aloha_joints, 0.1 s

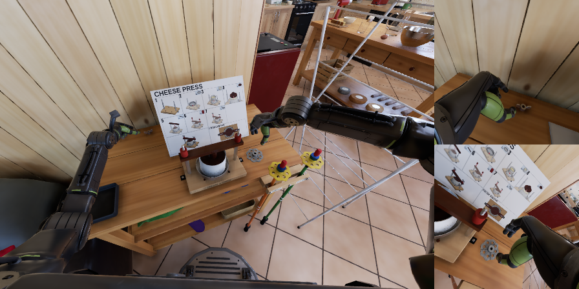R joints 88 46 -96 104 60 -55 45, 542 -149 152, 0 -2 -100, 93 37 0, 47, tips 15 16 124, 24 78 125, 7 78 126, -10 40 66, -21 39 60. L joints 26 31 -3 72 23 -42 67, 653 436 66, 60 -39 -70, -56 -83 -2, 24, tips 15 -19 124, 15 -74 126, 6 -43 74, -10 -40 66, -21 -39 59. Torso joints 437. Base. Head 2 49. Camera 102 3 603, 66 2 -75, 3 -100 0
[0.459, 0.550, -0.047, 1.251, 0.399, -0.737, 1.161, 0.25, 0.015, -0.019, 0.124, 0.015, -0.074, 0.126, 0.006, -0.043, 0.074, -0.010, -0.040, 0.066, -0.021, -0.039, 0.059, 1.538, 0.801, -1.677, 1.807, 1.055, -0.967, 0.792, 0.49, 0.015, 0.016, 0.124, 0.024, 0.078, 0.125, 0.007, 0.078, 0.126, -0.010, 0.040, 0.066, -0.021, 0.039, 0.060, 0.437, 0.000, 0.000, 0.000, 0.034, 0.852]

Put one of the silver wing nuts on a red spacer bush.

[0.482, 0.530, -0.051, 1.237, 0.393, -0.753, 1.160, 0.25, 0.015, -0.020, 0.124, 0.015, -0.075, 0.126, 0.006, -0.044, 0.074, -0.010, -0.040, 0.065, -0.021, -0.039, 0.059, 1.538, 0.802, -1.677, 1.807, 1.055, -0.968, 0.792, 0.49, 0.015, 0.016, 0.124, 0.024, 0.078, 0.125, 0.007, 0.078, 0.126, -0.010, 0.040, 0.066, -0.021, 0.039, 0.060, 0.437, 0.000, 0.000, 0.000, 0.031, 0.851]
